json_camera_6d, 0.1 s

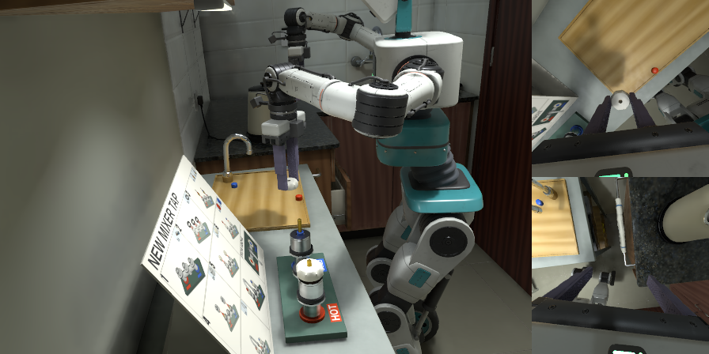R 122 -305 1523, 9 92 37, 20 -38 90, 128. L 56 10 1053, 9 92 38, 55 -36 75, 43. Base. Camera 1367, -9 -92 -37
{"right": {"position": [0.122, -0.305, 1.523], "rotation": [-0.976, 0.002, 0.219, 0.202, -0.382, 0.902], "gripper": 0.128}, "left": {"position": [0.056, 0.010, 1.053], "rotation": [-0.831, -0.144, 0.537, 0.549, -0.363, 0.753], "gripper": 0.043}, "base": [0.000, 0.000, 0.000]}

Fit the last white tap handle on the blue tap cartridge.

{"right": {"position": [0.122, -0.305, 1.523], "rotation": [-0.976, 0.002, 0.219, 0.202, -0.383, 0.901], "gripper": 0.128}, "left": {"position": [0.053, 0.015, 0.999], "rotation": [-0.811, -0.151, 0.565, 0.579, -0.348, 0.737], "gripper": 0.034}, "base": [0.000, 0.000, 0.000]}
